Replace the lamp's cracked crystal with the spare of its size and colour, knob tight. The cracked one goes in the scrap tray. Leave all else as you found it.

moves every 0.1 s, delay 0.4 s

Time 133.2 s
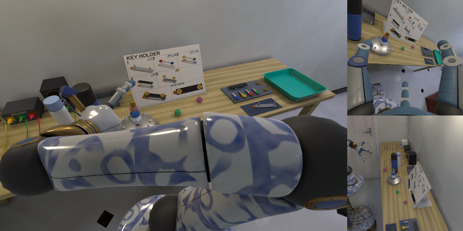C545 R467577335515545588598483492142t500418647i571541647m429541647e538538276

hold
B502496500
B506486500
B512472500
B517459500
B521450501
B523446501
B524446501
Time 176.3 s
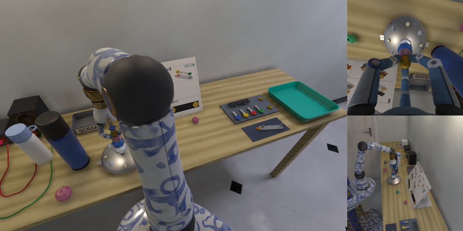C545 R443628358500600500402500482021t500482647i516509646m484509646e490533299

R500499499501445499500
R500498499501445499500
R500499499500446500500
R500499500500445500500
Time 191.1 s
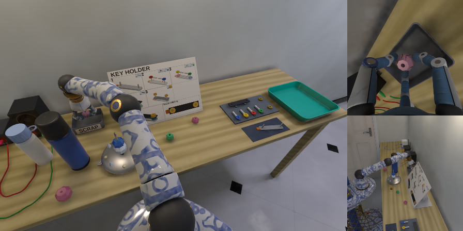C545 R384657411483595527550532419036t500474647i522513646m477513646e463589351

R501507500
R501504500
hold
R500500500
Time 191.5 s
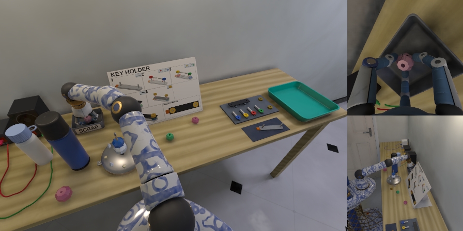C545 R384665410483595527550532419036t500474647i522513646m477513646e463592351

hold
Rt500504498i496497498m505497498
R500499500t500501500i499499500m502499500
Rt500499500i501500500m499500500
R500499500t500499500i501501500m499500500
Rt500498500i502501500m498501500
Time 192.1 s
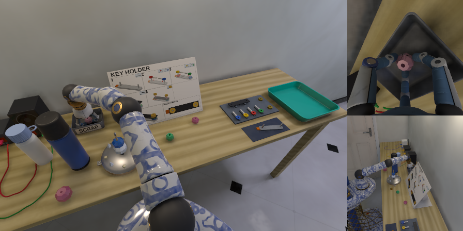C545 R384666410483595527550532419036t500474647i522513646m477513646e463592352

R500499500t500498500i502501500m498501500
R500497500t500494500i505503500m495503500
R500490499t500492500i507504500m493504500
R500481499
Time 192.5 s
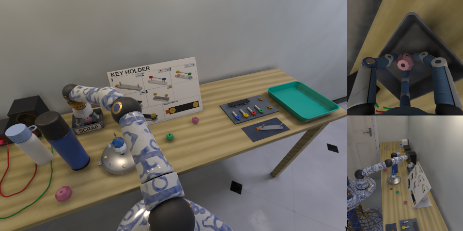C545 R384666410483595527550532419039t500472647i524514646m476514647e463592352

R501475500i504502500
R501471500500501500500
R504465497500503500500e504486497
R508458493500504500500
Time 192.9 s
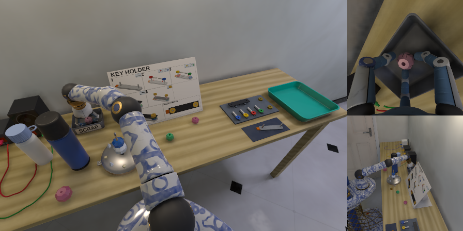C545 R384663410483595527550532419052t500465647i529517646m471517647e463590351

R518457488500506500500
R526459484500507500500
R534464481499507500500
R539470479499506499500
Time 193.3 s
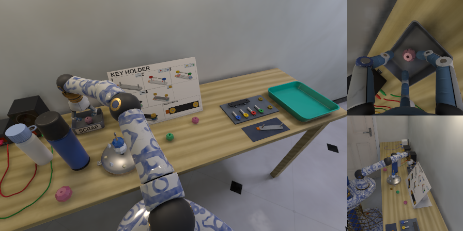C545 R386647409484595528547532418057t500463647i531518647m469518647e466583349

R543475478499506499500
R545480478499506500500e542467483
R547484479499507500500e541471481
R549487481499507499500
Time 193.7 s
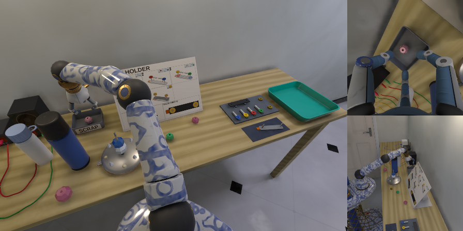C545 R397633403486595529539532414057t500463647i532518647m469518647e480566345

R550490482499506499500
R551493483499506499500
R552495486498507499500
R553497488498507500500e530483469
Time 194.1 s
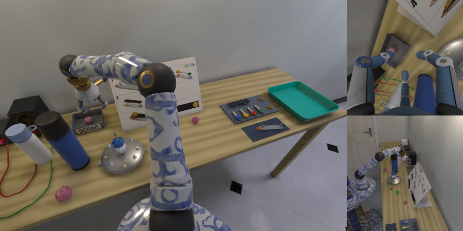C545 R416625394489594531531533411057t500463647i532518647m469518647e497552336

R554499490499507500500e529485469
R554501492499506499500
R553503495499506499500
R554505497499507499500
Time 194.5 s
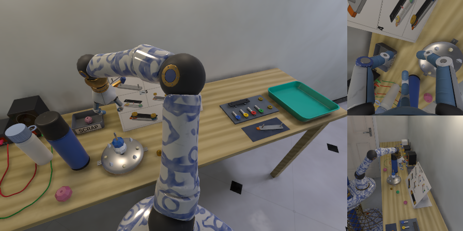C545 R438621388492595531522532408057t500463647i532518647m469518647e511542323

R554506500499507500500
R554507503499507500500
R554509506500507499500
R552511508500506499500
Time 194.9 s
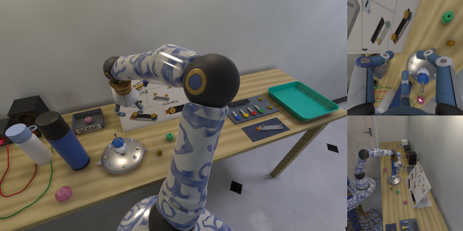C545 R461622385495595532513532406057t500463647i532518647m469518647e521538310

R551512510500506499500
R551514513500507500500
R549516517500507500500
R547517520500507499500
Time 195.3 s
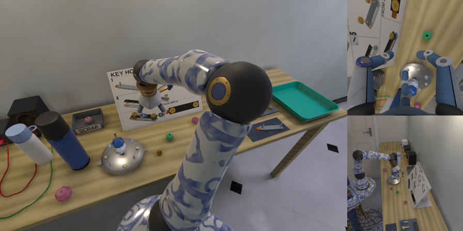C545 R487626387498595532503532405057t500463647i532518647m469518647e530539304

R544519523500507499500
R542521524500507499500
R540524526500507499500
R536527528501506500500
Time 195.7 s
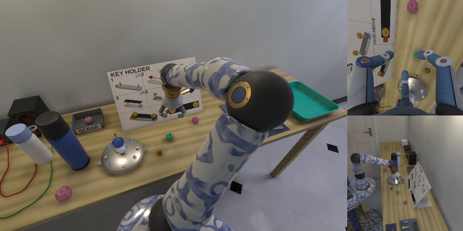C545 R505632393501595531495531405057t500463647i532518647m469518647e538543306

R528530526501506500500e514525525
R521532522501506499500
R511528514501504499500
R504520507
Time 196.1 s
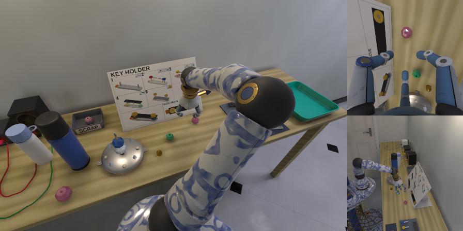C545 R525644405504595530485530406057t500463647i532518647m469518647e545552315

R501510502
hold
R499500500
R499500500500501500500
